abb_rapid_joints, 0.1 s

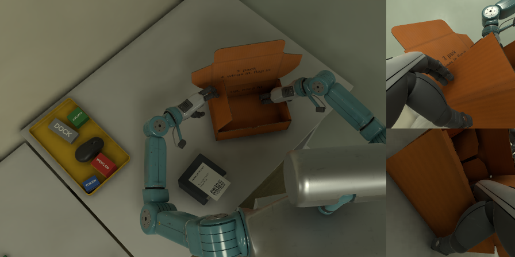R joints 53 23 -44 80 67 -60 -68, 592 -84 777, 38 5 -92, -1 100 5, 57, tips 15 12 125, 21 86 125, 4 82 125. L joints 33 30 -13 88 98 -55 -59, 572 165 864, 29 -59 -75, -43 62 -65, 69, tips 15 -5 125, 21 -88 125, 4 -89 125. Torso joints 236. Base. Camera -79 329 2180, 40 -7 -92, -18 -98 -1
T_ROB_R: MoveAbsJ [52.6,22.9,-43.7,79.8,67.2,-60.5,-67.9], vmax, fine, tool0;
T_ROB_R: g_MoveTo 57.1;
T_ROB_R: Set_thumb [15.2,11.9,125.0];
T_ROB_R: Set_index [20.9,85.7,125.2];
T_ROB_R: Set_middle [4.0,82.3,125.3];
T_ROB_L: MoveAbsJ [32.6,30.5,-13.0,88.5,98.5,-55.3,-59.4], vmax, fine, tool0;
T_ROB_L: g_MoveTo 68.9;
T_ROB_L: Set_thumb [15.3,-4.5,124.7];
T_ROB_L: Set_index [21.2,-87.8,125.4];
T_ROB_L: Set_middle [4.1,-89.2,125.4];
Set_torso [236.4];
Set_base [0.0,0.0,0.0];

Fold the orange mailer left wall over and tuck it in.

T_ROB_R: MoveAbsJ [52.7,22.7,-44.6,78.7,66.0,-60.8,-68.1], vmax, fine, tool0;
T_ROB_R: g_MoveTo 41.1;
T_ROB_R: Set_thumb [15.2,11.9,124.0];
T_ROB_R: Set_index [22.9,71.8,125.2];
T_ROB_R: Set_middle [4.1,82.1,124.8];
T_ROB_L: MoveAbsJ [40.6,28.4,-19.4,81.3,96.2,-61.9,-64.3], vmax, fine, tool0;
T_ROB_L: g_MoveTo 70.3;
T_ROB_L: Set_thumb [15.4,-4.6,124.6];
T_ROB_L: Set_index [21.2,-90.8,125.4];
T_ROB_L: Set_middle [4.1,-89.4,125.4];
Set_base [0.1,0.0,0.0];
